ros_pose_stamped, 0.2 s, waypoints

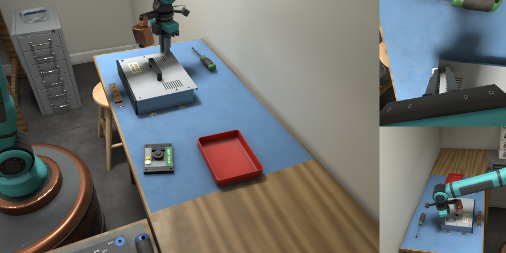R 679 -21 70, 0 0 -100, 17 -99 0, 15. Camera 195 -957 633, 40 62 -67, 85 -52 3
pose: {position: {x: 0.6794, y: -0.0214, z: 0.0704}, orientation: {x: -0.996, y: -0.086, z: 0.000, w: 0.002}}
gripper: {position: 0.0152}

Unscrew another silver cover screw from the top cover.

pose: {position: {x: 0.6789, y: -0.0210, z: 0.0702}, orientation: {x: -0.971, y: -0.239, z: 0.000, w: 0.000}}
gripper: {position: 0.0002}
